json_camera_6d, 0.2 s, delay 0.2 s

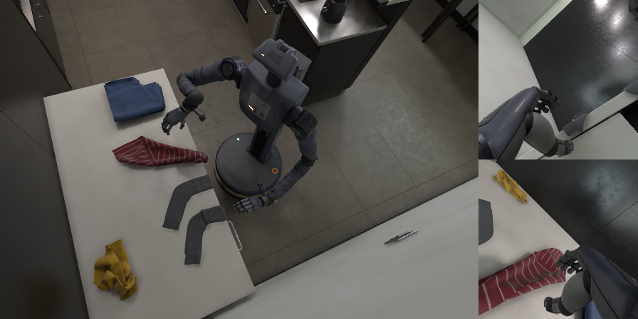R -333 -152 1454, -27 46 85, -80 39 -46, 61, tips 15 9 124, 21 85 126, 4 85 125, -13 86 122, -28 88 109. L -14 256 1498, -91 42 0, 14 31 94, 69, tips 15 -5 124, 21 -89 126, 4 -89 125, -13 -89 122, -26 -88 109. Base. Camera 2252, 11 -41 -90
{"right": {"position": [-0.333, -0.152, 1.454], "rotation": [0.543, 0.798, -0.262, -0.796, 0.389, -0.464], "gripper": 0.061, "thumb": [0.015, 0.009, 0.124], "index": [0.021, 0.085, 0.126], "middle": [0.004, 0.085, 0.125], "ring": [-0.013, 0.086, 0.122], "little": [-0.028, 0.088, 0.109]}, "left": {"position": [-0.014, 0.256, 1.498], "rotation": [-0.394, -0.853, 0.343, 0.142, 0.312, 0.940], "gripper": 0.069, "thumb": [0.015, -0.005, 0.124], "index": [0.021, -0.089, 0.126], "middle": [0.004, -0.089, 0.125], "ring": [-0.013, -0.089, 0.122], "little": [-0.026, -0.088, 0.109]}, "base": [0.000, 0.000, 0.000]}

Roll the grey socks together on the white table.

{"right": {"position": [-0.333, -0.152, 1.454], "rotation": [0.543, 0.798, -0.262, -0.796, 0.389, -0.464], "gripper": 0.061, "thumb": [0.015, 0.009, 0.124], "index": [0.021, 0.085, 0.126], "middle": [0.004, 0.085, 0.125], "ring": [-0.013, 0.086, 0.122], "little": [-0.028, 0.087, 0.109]}, "left": {"position": [-0.013, 0.261, 1.512], "rotation": [-0.386, -0.856, 0.342, 0.079, 0.339, 0.937], "gripper": 0.069, "thumb": [0.015, -0.005, 0.124], "index": [0.021, -0.089, 0.126], "middle": [0.004, -0.088, 0.125], "ring": [-0.012, -0.089, 0.122], "little": [-0.027, -0.091, 0.108]}, "base": [0.000, 0.000, 0.000]}
